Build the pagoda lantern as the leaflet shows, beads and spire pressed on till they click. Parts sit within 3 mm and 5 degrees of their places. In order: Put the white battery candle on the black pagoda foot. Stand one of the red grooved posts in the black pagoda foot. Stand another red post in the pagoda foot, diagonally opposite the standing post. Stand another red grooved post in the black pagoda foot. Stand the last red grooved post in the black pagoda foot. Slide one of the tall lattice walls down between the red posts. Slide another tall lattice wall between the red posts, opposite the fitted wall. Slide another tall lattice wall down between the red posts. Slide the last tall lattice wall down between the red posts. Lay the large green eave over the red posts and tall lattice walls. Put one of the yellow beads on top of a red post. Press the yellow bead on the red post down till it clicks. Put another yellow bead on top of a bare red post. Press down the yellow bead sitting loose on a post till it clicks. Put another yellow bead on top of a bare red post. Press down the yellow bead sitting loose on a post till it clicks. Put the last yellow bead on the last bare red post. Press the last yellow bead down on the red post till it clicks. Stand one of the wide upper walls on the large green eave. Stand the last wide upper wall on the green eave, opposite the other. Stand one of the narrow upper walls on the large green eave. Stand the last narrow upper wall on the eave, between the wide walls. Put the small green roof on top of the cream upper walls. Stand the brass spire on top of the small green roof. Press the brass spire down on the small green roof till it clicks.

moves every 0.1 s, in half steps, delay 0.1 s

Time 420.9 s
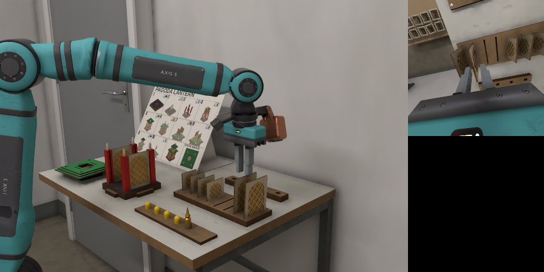C514 R522591522500600500432500574021

R497548501
R497538501
R497520501
hold
hold
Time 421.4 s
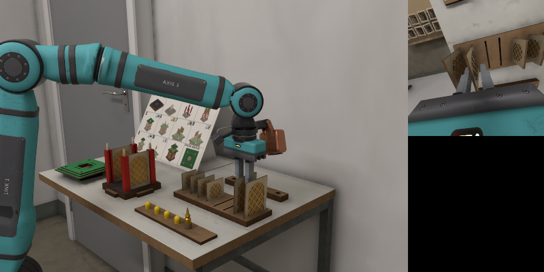C514 R522600522500600500432500574021

hold
R497496501500500500479
hold
hold
hold
